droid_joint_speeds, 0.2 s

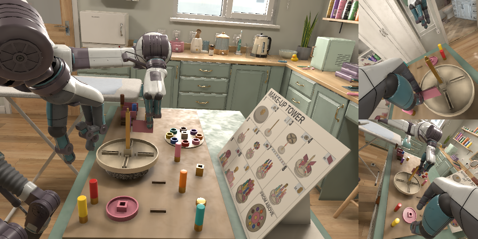R joints 146 73 -89 109 125 -77 -38, 621 -306 1061, 0 0 -100, 22 97 0, 20, tips 21 30 153, 22 86 155, 9 54 93. L joints 123 49 -72 118 93 -64 7, 654 34 985, 1 -6 -100, -44 90 -6, 0, tips 21 -48 153, 25 -68 155, 9 -56 79. Torso joints 282. Camera 907 -739 1343, -19 90 -39, 97 23 7

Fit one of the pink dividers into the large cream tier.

[-0.01, 0.00, -0.01, 0.01, -0.01, 0.01, 0.00, 0.84, 0.000, 0.000, 0.000, 0.000, 0.000, 0.000, 0.000, 0.000, 0.000, -0.03, -0.40, -0.13, -0.30, -0.25, 0.07, 0.13, 1.00, 0.005, 0.002, -0.004, 0.000, 0.000, 0.000, 0.000, 0.000, 0.000, 0.006]
